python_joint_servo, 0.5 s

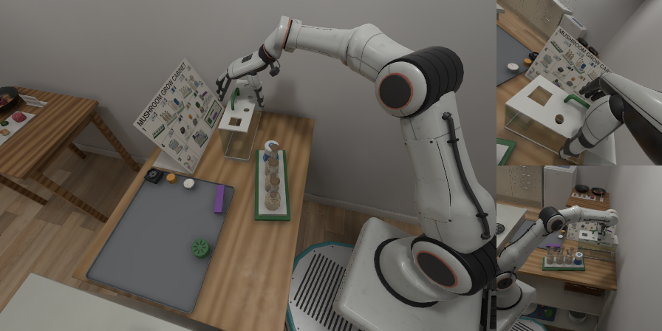R joints 30 42 65 25 61 -88, 776 -258 212, 8 3 -100, 93 36 9, 136, tips 21 -16 175, 30 149 177, 6 149 178, -18 150 173, -40 147 146. Torso joints 573. Base. Camera 341 312 791, 34 -46 -82, -83 -55 -4
arm.servo_j([0.524, 0.725, 1.137, 0.436, 1.068, -1.532])
arm.gripper.move(0.136)
arm.move_thumb(0.021, -0.016, 0.175)
arm.move_index(0.030, 0.149, 0.177)
arm.move_middle(0.006, 0.149, 0.178)
arm.move_ring(-0.018, 0.150, 0.173)
arm.move_little(-0.040, 0.147, 0.146)
torso.move(0.573)
base.move(0.000, 0.000, 0.000)

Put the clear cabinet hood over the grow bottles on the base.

arm.servo_j([0.529, 0.746, 1.175, 0.484, 1.014, -1.572])
arm.move_index(0.031, 0.148, 0.177)
arm.move_little(-0.040, 0.147, 0.145)
